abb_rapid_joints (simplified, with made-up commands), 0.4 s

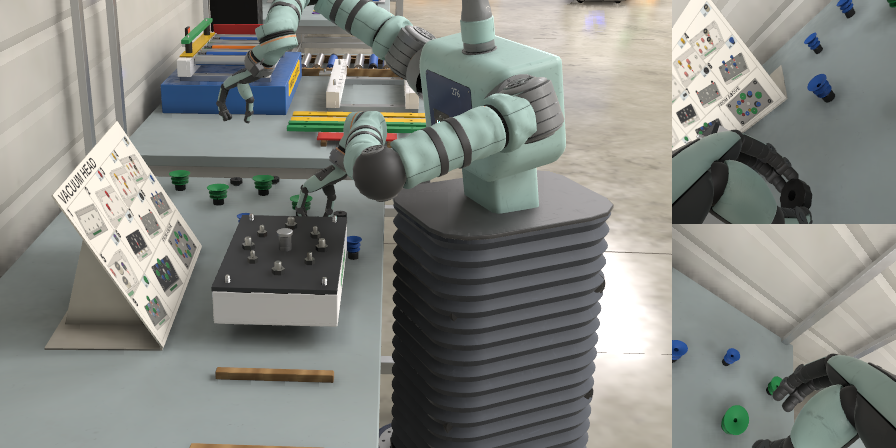R joints 123 81 -106 125 -139 109 -98, 470 -289 217, 0 0 -100, 64 -77 0, 37, tips 13 15 104, 20 64 105, 5 64 105. L joints 83 22 -80 120 85 -130 155, 380 -45 59, 0 0 -100, -100 3 -1, 23, tips 13 -22 104, 20 -57 105, 6 -58 106. Torso joints 216. Base. Camera 1005 1622 750, -35 -86 -37, -93 37 0
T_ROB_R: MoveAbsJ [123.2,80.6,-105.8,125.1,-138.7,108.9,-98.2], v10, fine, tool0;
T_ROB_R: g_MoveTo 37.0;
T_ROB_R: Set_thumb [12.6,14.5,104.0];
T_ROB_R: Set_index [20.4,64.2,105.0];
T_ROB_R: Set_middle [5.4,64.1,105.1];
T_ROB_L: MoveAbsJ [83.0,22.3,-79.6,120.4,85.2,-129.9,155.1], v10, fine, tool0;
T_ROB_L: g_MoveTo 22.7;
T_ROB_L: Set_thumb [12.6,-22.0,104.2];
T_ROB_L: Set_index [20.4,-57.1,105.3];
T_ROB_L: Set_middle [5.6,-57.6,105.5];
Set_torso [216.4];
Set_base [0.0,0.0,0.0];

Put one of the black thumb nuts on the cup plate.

T_ROB_R: MoveAbsJ [123.0,80.5,-105.9,125.1,-138.7,108.8,-98.0], v10, fine, tool0;
T_ROB_R: g_MoveTo 37.6;
T_ROB_R: Set_thumb [12.7,13.7,104.0];
T_ROB_R: Set_middle [5.3,64.4,105.1];
T_ROB_L: MoveAbsJ [97.2,31.3,-77.9,120.5,105.6,-132.0,167.6], v300, fine, tool0;
T_ROB_L: g_MoveTo 7.6;
T_ROB_L: Set_thumb [13.6,-33.0,102.2];
T_ROB_L: Set_index [19.4,-52.1,104.3];
T_ROB_L: Set_middle [4.6,-51.6,103.5];
Set_torso [217.3];
Set_base [0.2,0.2,0.0];
